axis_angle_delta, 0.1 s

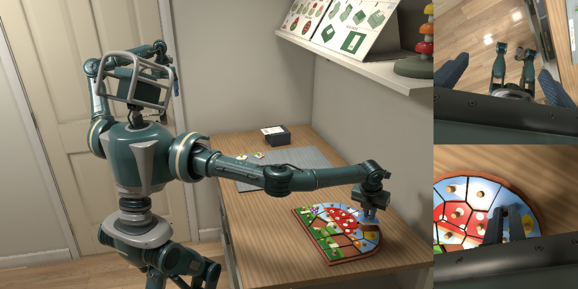R 281 -785 68, 26 -5 -97, -18 -98 1, 10. L 386 158 388, 0 0 -100, 0 -100 0, 110. Base. Camera -760 -851 834, 75 49 -44, 52 -85 -7

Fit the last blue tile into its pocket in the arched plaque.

right position: 0.0 0.1 -0.4; rotation: -0.38 -0.23 -0.90 0.1; gripper: 0.0
left position: 0.0 0.0 0.0
base: 0.0 0.0 0.0
